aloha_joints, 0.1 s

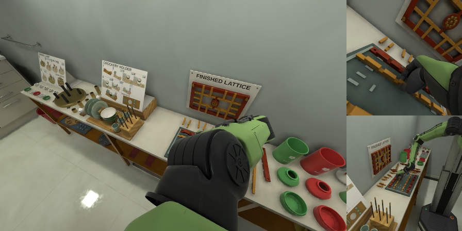R joints -49 52 94 -59 124, 123 -560 41, -4 -6 -100, 3 -100 5, 7, tips 16 35 124, 23 57 125, 7 57 125, -10 37 63. Torso joints 848. Base. Head -65 48. Camera 83 -72 822, 28 -61 -74, -91 -42 0
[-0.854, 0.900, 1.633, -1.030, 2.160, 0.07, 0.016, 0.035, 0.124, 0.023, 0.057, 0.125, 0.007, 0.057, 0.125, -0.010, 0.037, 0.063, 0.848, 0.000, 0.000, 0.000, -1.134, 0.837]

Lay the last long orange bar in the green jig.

[-0.841, 0.887, 1.612, -1.009, 2.146, 0.00, 0.017, 0.054, 0.117, 0.022, 0.049, 0.122, 0.006, 0.047, 0.121, -0.010, 0.037, 0.063, 0.848, 0.000, 0.000, 0.000, -1.131, 0.838]
